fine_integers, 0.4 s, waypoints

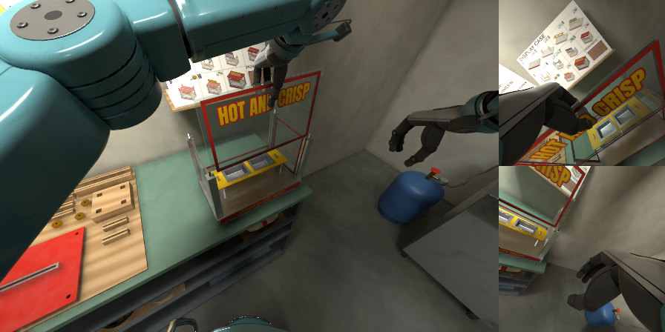R 439 -361 370, 0 0 -100, 100 0 0, 36, tips 15 21 124, 21 72 125, 4 72 126. L 556 -48 447, 2 -2 -100, -84 -54 0, 0, tips 16 -39 125, 22 -52 126, 4 -53 125. Base. Head 0 45. Camera 121 0 644, 71 0 -70, 0 -100 0
43930,-36057,37046,-22185,-22220,-21,3594,1481,2112,12437,2112,7191,12545,426,7223,12567,55569,-4769,44722,27430,-15062,464,0,1556,-3869,12495,2161,-5192,12610,442,-5350,12527,0,0,0,9,7795

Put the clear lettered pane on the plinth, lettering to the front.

43901,-36051,37058,-22186,-22222,-24,3596,1492,2093,12438,2108,7120,12546,429,7229,12564,55223,-4438,43860,27363,-15183,460,0,1901,-5656,11861,2017,-4079,12078,465,-4762,12228,-1,-3,1,32,7788
